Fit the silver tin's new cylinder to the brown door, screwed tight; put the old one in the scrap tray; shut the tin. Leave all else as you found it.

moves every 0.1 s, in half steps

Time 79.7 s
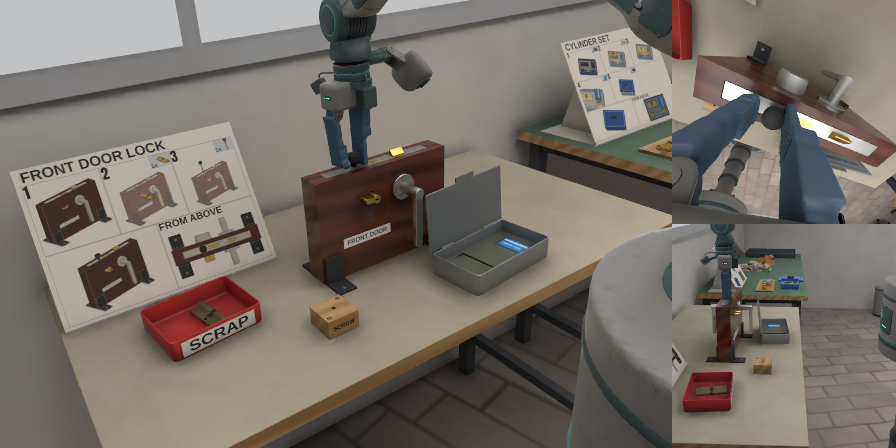C526 R503594505501600499575500566031e544488430

R498498496500492500500
R496496502501450502500
R494496507501402502500
R490496506501374502500
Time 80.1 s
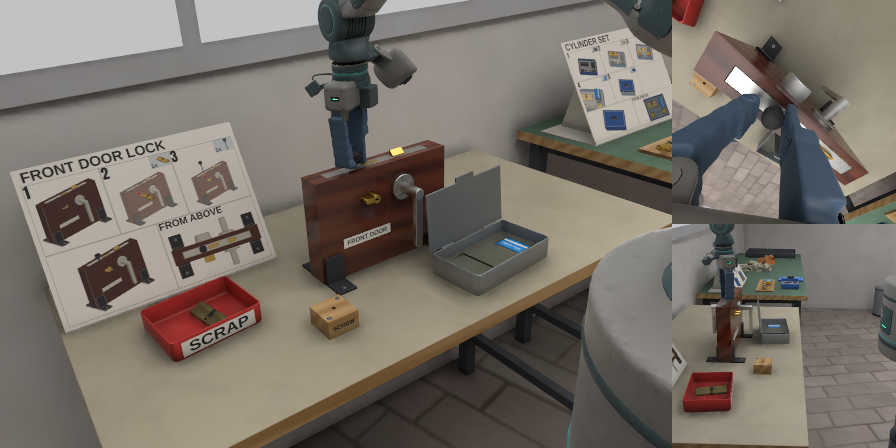C526 R502594506501600500540500592031e544488431

R488496503500370500500
R486496497500372500500
R485496495500372500500
R487498490498372501500
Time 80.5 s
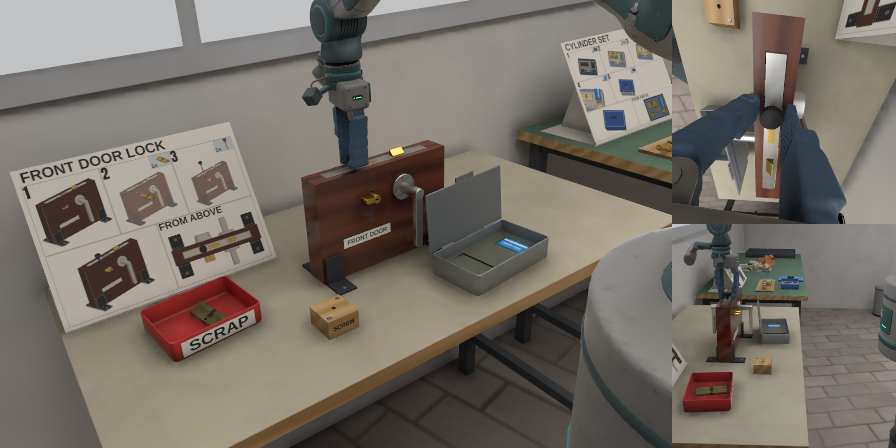C526 R499594506501600501452500588031e542490430

R491498489498372501500
R492496486499372503500
R493496483499372503500
R497496482498372501500
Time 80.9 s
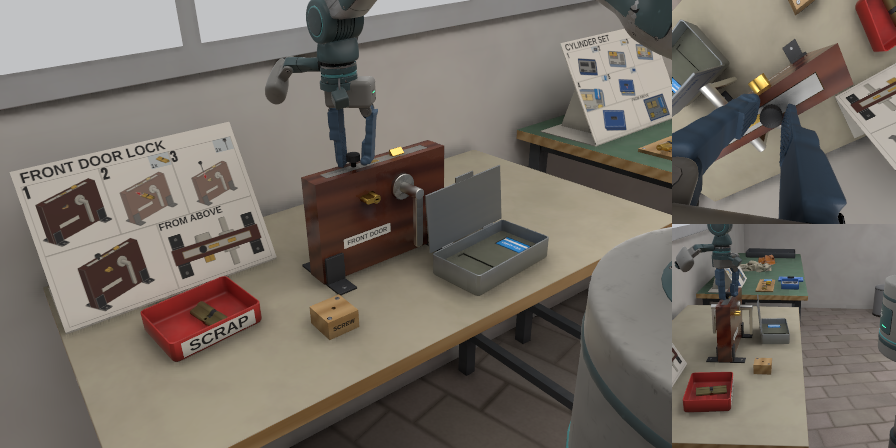C526 R497594503500600501402500517031e541488429

R501498480500372500500
R506498482500372500500
R510496483498372501500
R512496487497374499500
